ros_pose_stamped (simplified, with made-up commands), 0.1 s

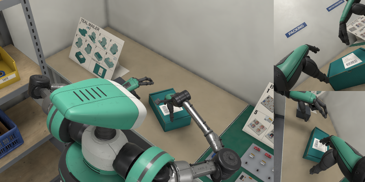R 488 9 172, 0 0 -100, 66 75 0, 96, tips 15 -12 123, 21 105 125, 4 106 125, -13 107 122, -28 101 104. L 525 195 176, 70 -32 -64, -58 26 -77, 96, tips 15 12 123, 24 -106 124, 6 -106 126, -10 -40 66, -21 -39 60. Base. Camera -379 -485 1269, 56 45 -70, 63 -77 0
right_pose: {position: {x: 0.4875, y: 0.0089, z: 0.1725}, orientation: {x: -0.354, y: -0.935, z: 0.002, w: 0.001}}
right_gripper: {position: 0.0960}
right_thumb: {thumb_x: 0.0147, thumb_y: -0.0120, thumb_z: 0.1227}
right_index: {index_x: 0.0213, index_y: 0.1049, index_z: 0.1245}
right_middle: {middle_x: 0.0039, middle_y: 0.1062, middle_z: 0.1249}
right_ring: {ring_x: -0.0126, ring_y: 0.1066, ring_z: 0.1219}
right_little: {little_x: -0.0276, little_y: 0.1011, little_z: 0.1040}
left_pose: {position: {x: 0.5254, y: 0.1951, z: 0.1763}, orientation: {x: -0.491, y: 0.760, z: -0.358, w: 0.232}}
left_gripper: {position: 0.0960}
left_thumb: {thumb_x: 0.0148, thumb_y: 0.0119, thumb_z: 0.1231}
left_index: {index_x: 0.0237, index_y: -0.1058, index_z: 0.1243}
left_middle: {middle_x: 0.0061, middle_y: -0.1062, middle_z: 0.1256}
left_ring: {ring_x: -0.0102, ring_y: -0.0404, ring_z: 0.0657}
left_little: {little_x: -0.0213, little_y: -0.0391, little_z: 0.0597}
base: {forward: 0.0000, left: 0.0000, turn_left: 0.000}

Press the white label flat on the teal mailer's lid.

right_pose: {position: {x: 0.4719, y: -0.0066, z: 0.1871}, orientation: {x: -0.353, y: -0.936, z: 0.005, w: 0.004}}
right_gripper: {position: 0.0954}
right_thumb: {thumb_x: 0.0148, thumb_y: -0.0128, thumb_z: 0.1226}
right_index: {index_x: 0.0213, index_y: 0.1058, index_z: 0.1242}
right_ring: {ring_x: -0.0125, ring_y: 0.1066, ring_z: 0.1220}
right_little: {little_x: -0.0285, little_y: 0.1042, little_z: 0.1021}
left_pose: {position: {x: 0.5254, y: 0.1947, z: 0.1757}, orientation: {x: -0.491, y: 0.760, z: -0.358, w: 0.233}}
left_thumb: {thumb_x: 0.0149, thumb_y: 0.0122, thumb_z: 0.1231}
left_index: {index_x: 0.0236, index_y: -0.1060, index_z: 0.1245}
left_middle: {middle_x: 0.0061, middle_y: -0.1065, middle_z: 0.1256}
left_ring: {ring_x: -0.0100, ring_y: -0.0404, ring_z: 0.0655}
left_little: {little_x: -0.0211, little_y: -0.0392, little_z: 0.0593}
base: {forward: 0.0001, left: 0.0000, turn_left: 0.000}
